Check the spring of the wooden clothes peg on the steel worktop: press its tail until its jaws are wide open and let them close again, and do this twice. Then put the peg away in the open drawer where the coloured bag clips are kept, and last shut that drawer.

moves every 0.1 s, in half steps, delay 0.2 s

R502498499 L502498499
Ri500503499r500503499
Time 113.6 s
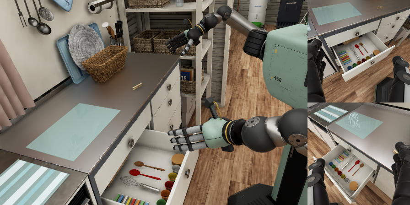C532 R520608547419546464461505592126t500425645i523574647m500574647r477574647e642613582 L521614391451548573583500555126t500576645i523426647m500426647r477426647e620611318

Ri500511495r500511495
Ri500517491r500517491
Ri500520489r500520489
Ri500514491r500514491
Ri500513490r500513490
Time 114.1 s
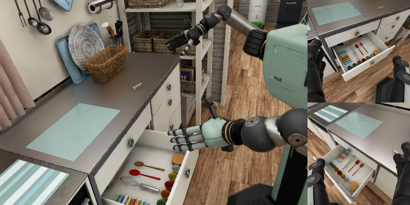C532 R520608547419546464461505592126t500425645i523589639m500574647r477589639e642613582 L521614391451548573583500555126t500576645i523426647m500426647r477426647e620611318

Ri500506495r500506495
Ri500509492r500509492
Ri500506494r500506494
R499502503500502500500t500504500m500496500
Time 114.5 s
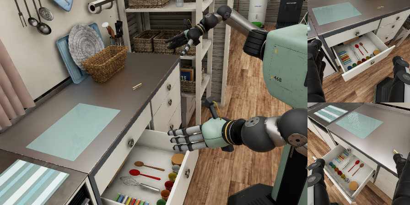C532 R520608547419546464461505592126t500424645i523599633m500574647r477599633e642613582 L521614391451548573583500555126t500576645i523426647m500426647r477426647e620611318

R490508508501506496500t500507500m500493500
R474518515499514492500t500510500m500490500
R455528524500524487500t500511500m500490500
R445536529501530483500t500510500m500489500
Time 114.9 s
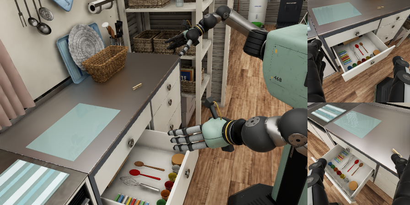C532 R517610549419549468466506594118t500431645i523598633m500567647r477598633e640611584 L521614391451548573583500555126t500576645i523426647m500426647r477426647e620611318

R439540533500532481500t500508500m500491500
R437540532500532481500t500506499m500496499e422460524
R438540534500532481500t500504500m500501500e407462519
R439540533500532481500t500505501i500503497m500484500r500503497
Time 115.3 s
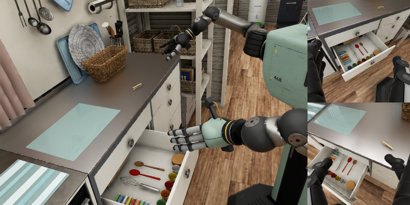C532 R504619557421560486489510599097t500441646i523598633m500556647r477598633e626602589 L521614391451548573583500555126t500576645i523426647m500426647r477426647e620611318

R439542533500534481500t500496500i500504496m500498500r500504496
R439544531500534481500t500499499
R441546531502532480500t500501500m500501500
R445546531502532480500t500503499m500503499
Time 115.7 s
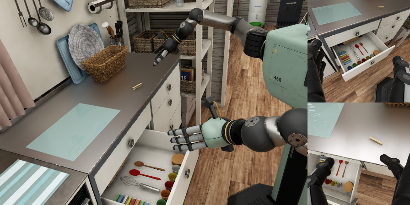C532 R490629565430571503515510598092t500441646i523597634m500551647r477597634e606594592 L521614391451548573583500555126t500576645i523426647m500426647r477426647e620611318

R449548530500534481500m500502500
R457546527500534481500
R462544524502532480500
R468538519501528483500
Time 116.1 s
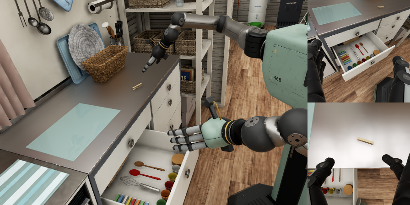C532 R479640573444581518539506592092t500444645i523597634m500553647r477597634e586591589 L521614391451548573583500555126t500576645i523426647m500426647r477426647e620611318

R479528513500522487500
R487520511501516489500
R486520509501514491500 L506498500
R486522509499514492500
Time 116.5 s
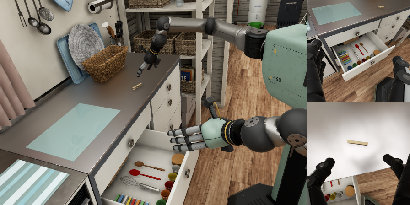C532 R474648577457586527554501584092t500444645i523597634m500554647r477597634e572591584 L521614391451548573583500555126t500576645i523426647m500426647r477426647e620611318

R488520508499514492500e459502478
R489516510502514493500e463488479 Le497498499
R490514508502512493500e465484478 Le497498499
R489514510502514493500
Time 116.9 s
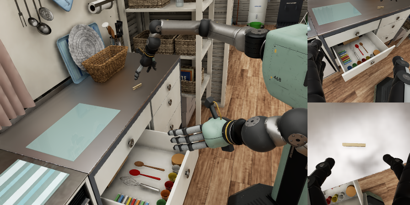C532 R471653579465589531562497578092t500444645i523597634m500554647r477597634e564591580 L521614391451548573583500555126t500576645i523426647m500426647r477426647e620611318

R489514512501514491500
R490514508500512494500
R496514506501508496500
hold
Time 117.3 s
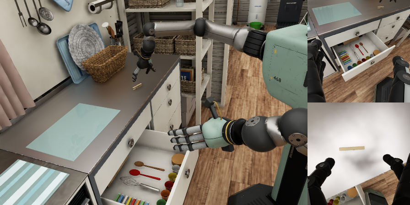C532 R468656581473590534569494572092t500444645i523597634m500554647r477597634e557589575 L521614391451548573583500555126t500576645i523426647m500426647r477426647e620611317

hold
hold
hold
hold
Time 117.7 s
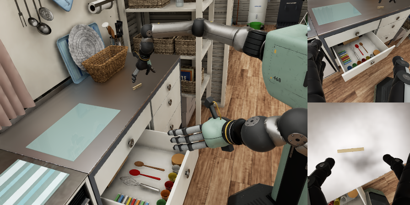C532 R468657582474590534570493571092t500444645i523597634m500554647r477597634e556588574 L521614391451548573583500555126t500576645i523426647m500426647r477426647e620611317

hold
R503496497
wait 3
R500508506
R494518515500498500500
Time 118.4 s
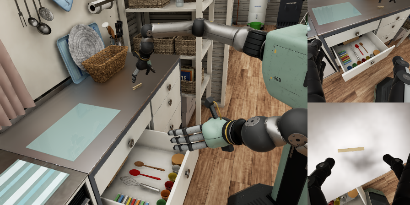C532 R468657581474590534570493571092t500444645i523597634m500554647r477597634e556588574 L521614391451548573583500555126t500576645i523426647m500426647r477426647e620611317

R491530522
R489534523500496500500
R494530515
R500524506
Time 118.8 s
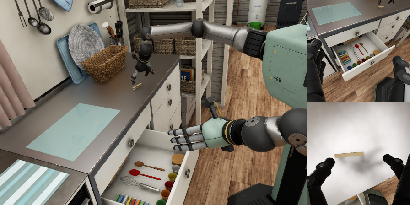C532 R465663586474591534569493572092t500444645i523597634m500554647r477597634e555590574 L521614391451548573583500555126t500576645i523426647m500426647r477426647e620611317

R503522501
R502522499
R502520499
R504520499
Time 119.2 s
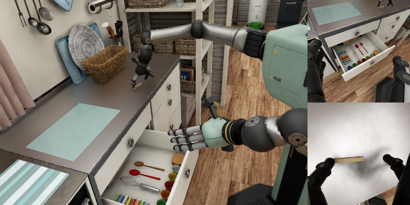C532 R465669586474590534568493573092t500444645i523597634m500554647r477597634e555591574 L521614391451548573583500555126t500576645i523426647m500426647r477426647e620611317

R504514501
hold
hold
Rt500501501
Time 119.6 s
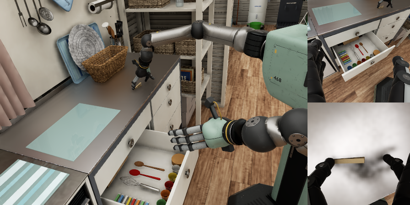C532 R465671586473590533569494573092t500444644i523597634m500554647r477597634e555591574 L521614391451548573583500555126t500576645i523426647m500426647r477426647e620611317

R504502501
R504496501
R503488501
R502478499
R504474499
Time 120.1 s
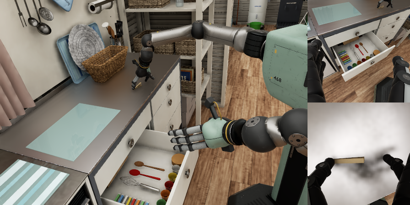C532 R465670586473590533569494573093t500444645i523597634m500554647r477597634e555591574 L521614391451548573583500555126t500576645i523426647m500426647r477426647e620611317

R504478499
R502482499
R502488499
R504494499
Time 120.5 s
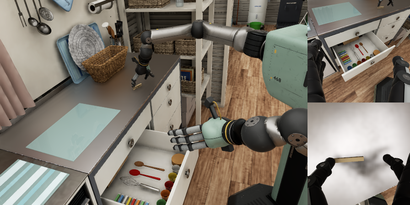C532 R465666586474591533568493573092t500445645i523597634m500554647r477597634e555590574 L521614391451548573583500555126t500576645i523426647m500426647r477426647e620611317

R504504499
R504512499
R502518499
R502520499
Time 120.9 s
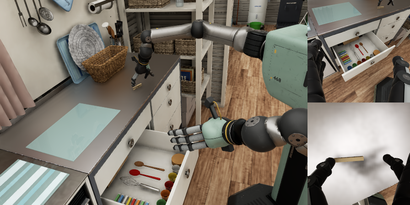C532 R465666586474591534568493573092t500445645i523597634m500554647r477597634e555591574 L521614391451548573583500555126t500576645i523426647m500426647r477426647e620611317

R504522501
R504518501
hold
R504506501t500499500
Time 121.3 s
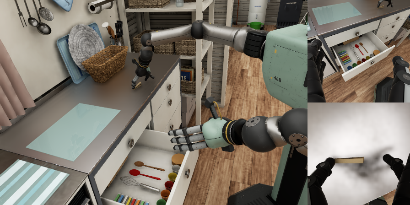C532 R465670586473590533568493573092t500445645i523597634m500554647r477597634e555592574 L521614391451548573583500555126t500576645i523426647m500426647r477426647e620611317

hold
hold
R503492501500500500500t500499500
R502478499498500501500
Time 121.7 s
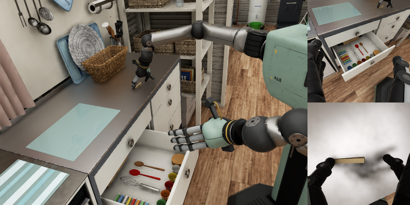C532 R465671586473590533569494572092t500444645i523597634m500554647r477597634e555592574 L521614391451548573583500555126t500576645i523426647m500426647r477426647e620611317

R495468491494500502500
R487470481492500503500t500500499
R484492478494500502500
R487516481t500501500
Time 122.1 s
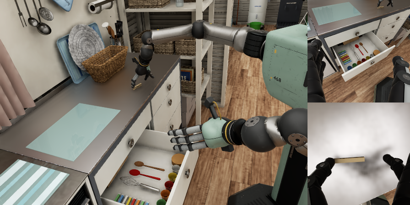C532 R464666585471591530569498573092t500444645i523597634m500554647r477597634e556591574 L521614391451548573583500555126t500576645i523426647m500426647r477426647e620611317

R495526491498500501500
R501524497
R504512501
R504502499
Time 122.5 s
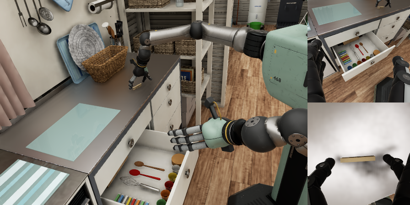C532 R461670582471592528569500573092t500445645i523597634m500554647r477597634e554592573 L521614391451548573583500555126t500576645i523426647m500426647r477426647e620611317

hold
hold
Rt500501500m500499500
Rt500505500m500495500
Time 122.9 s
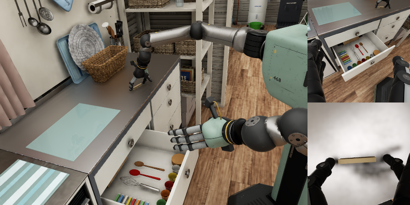C532 R461671582471592528569500573091t500445645i523597634m500554647r477597634e554592573 L521614391451548573583500555126t500576645i523426647m500426647r477426647e620611317

Rt500508500m500492500
R504496499t500511500m500489500
Rt500509500m500489500
Rt500507500m500490500
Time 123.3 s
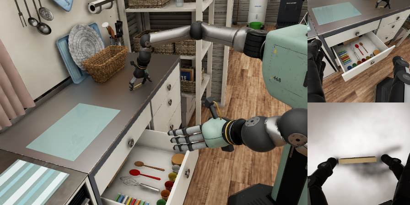C532 R461671582471592528569500573079t500451645i523597634m500547647r477597634e554592573 L521614391451548573583500555126t500576645i523426647m500426647r477426647e620611317

Rt500505500m500495500
Rt500495500m500498500
Rt500499500i500503497m500493499r500503497
Rt500503500i500499500m500487498r500499500
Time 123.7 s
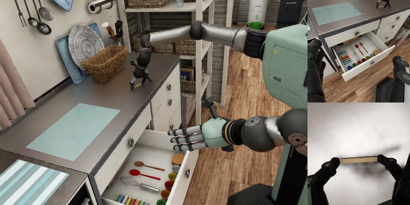C532 R461671582471592528569500573069t500455645i523597634m500542647r477597634e554592573 L521614391451548573583500555126t500576645i523426647m500426647r477426647e620611317

Rt500506500i500497503r500496503
Rt500511499i500496503m500487498r500496503
Rt500512499i500496502m500488499r500497502
Ri500496502r500499501
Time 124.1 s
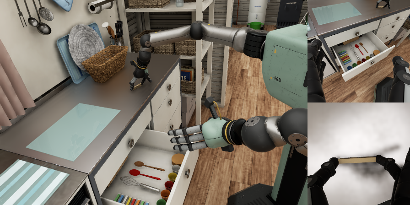C532 R461671582471592528569500573068t500453645i523593637m500538646r477591638e554592573 L521614391451548573583500555126t500576645i523426647m500426647r477426647e620611317

Ri500495503m500487499
Ri500493504m500486498r500501499
hold
Rt500509500i500493504m500485498
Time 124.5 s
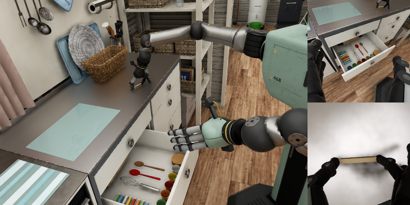C532 R461671582471592528569500573067t500454645i523588640m500539647r477589640e554592573 L521614391451548573583500555126t500576645i523426647m500426647r477426647e620611317

hold
Ri500495502r500502498
R502496499
hold
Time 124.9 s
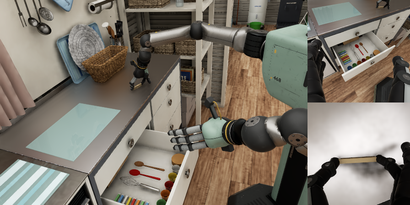C532 R461671582471592528569500573067t500454645i523579645m500539647r477585642e554592573 L521614391451548573583500555126t500576645i523426647m500426647r477426647e620611317

hold
R504484499501496502500
R506468498500488500500
R510452492501480497500
R517444482501472497500
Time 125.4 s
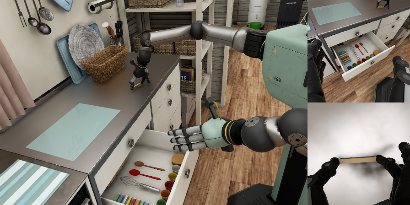C532 R461668582470592527566500575067t500454645i523578645m500539647r477584643e555591574 L521614391451548573583500555126t500576645i523426647m500426647r477426647e620611317

R528454459501466497500
R539472440501464496500
R545486428501464496500
R549494420501464496500
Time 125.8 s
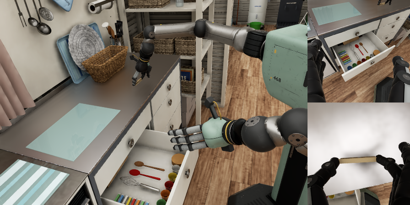C532 R466660574466592520546498589067t500454645i523578645m500539647r477584643e561591578 L521614391451548573583500555126t500576645i523426647m500426647r477426647e620611317

R554500416500464494500
R553502414498464494500
R553502414499464496500
R553502414501462496500
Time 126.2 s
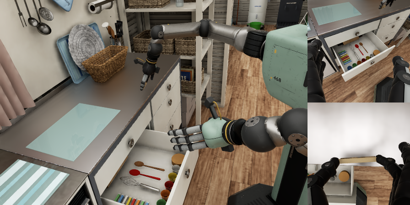C532 R476659556465593511520496598067t500454645i523578645m500539647r477584643e566592581 L521614391451548573583500555126t500576645i523426647m500426647r477426647e620611317

R553500414501462496500
R551500415501464496500
R551502415500464494500
R551504415498464494500
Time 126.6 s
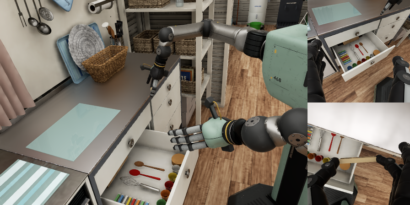C532 R487660537466594502493495600067t500454645i523578645m500539647r477584643e567592582 L521614391451548573583500555126t500576645i523426647m500426647r477426647e620611317

R549510420499464496500
R541520427501464496500
R526546440501472496500e476494485 Le498502501
R512574454499482496500
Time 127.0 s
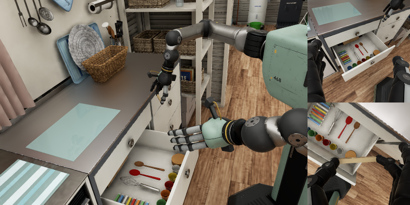C532 R497663520470595494466496594067t500454645i523578645m500539647r477584643e564592580 L521614391451548573583500555126t500576645i523426647m500426647r477426647e620611317

R500590468497488499500
R497600478499490498500
R495600480500490500500
R494600481500490500500
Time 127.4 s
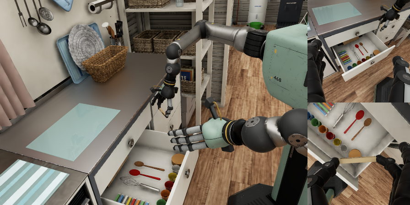C532 R498682512473596490456497590067t500454645i523579645m500539647r477584643e558593576 L521614391451548573583500555126t500576645i523426647m500426647r477426647e620611318

R494600481498490501500e462514469
R491600480498490501500
R492594482500490500500
R494588483500492500500
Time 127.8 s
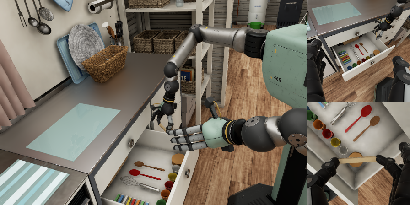C532 R496703507475596488449497586067t500454645i523579645m500539647r477584643e550596570 L521614391451548573583500555126t500576645i523426647m500426647r477426647e620611318

R495564487499494503500
R499538492
R501516497
R502502499500500500500
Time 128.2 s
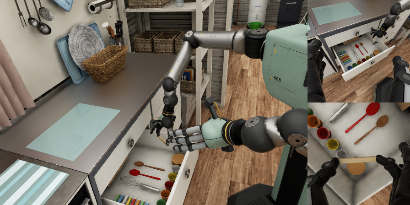C532 R494718504476596487444497583067t500454645i523579645m500539647r477584643e544601564 L521614391451548573583500555126t500576645i523426647m500426647r477426647e620611318

hold
hold
hold
hold
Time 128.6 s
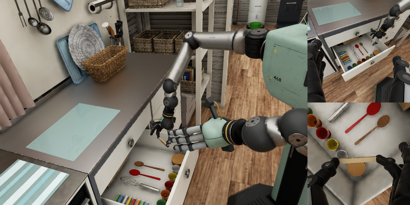C532 R494719504476596487444497583067t500454645i523579645m500539647r477584643e544602563 L521614391451548573583500555126t500576645i523426647m500426647r477426647e620611318

R501498502
R501500502
hold
hold
hold
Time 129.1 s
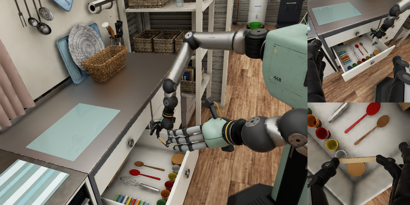C532 R494719505476596487444497583067t500454645i523579645m500539647r477584643e544602563 L521614391451548573583500555126t500576645i523426647m500426647r477426647e620611318

R504510501
R504526501
R505550503500498500500
R502570506
R496584514500498500500
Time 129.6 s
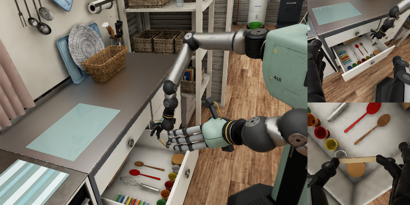C532 R495723505476596487444497583067t500454645i523579645m500539647r477584643e543604561 L521614391451548573583500555126t500576645i523426647m500426647r477426647e620611318

R487586523e481540462
R479580532
R472574537
R470570537
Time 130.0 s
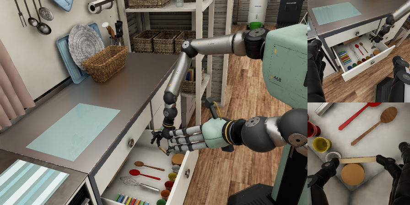C532 R493742509477596487443498582067t500454645i523579645m500539647r477584643e539613554 L521614391451548573583500555126t500576645i523426647m500426647r477426647e620611318

R474566534
R485564524
R493556511
R499544503
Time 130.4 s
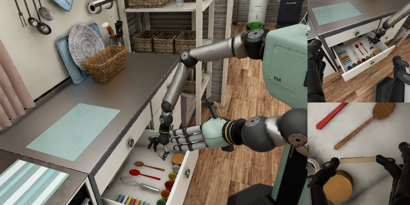C532 R486757517477596486443498582067t500454645i523579645m500539647r477584643e538624546 L521614391451548573583500555126t500576645i523426647m500426647r477426647e620611318

R502530499
R502514499
hold
hold
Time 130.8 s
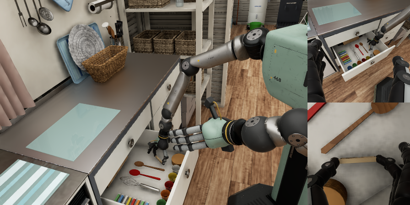C532 R486766517476596486443498582067t500454645i523579645m500539647r477584643e539631541 L521614391451548573583500555126t500576645i523426647m500426647r477426647e620611318

hold
hold
R502502499
R503506501
R503508501
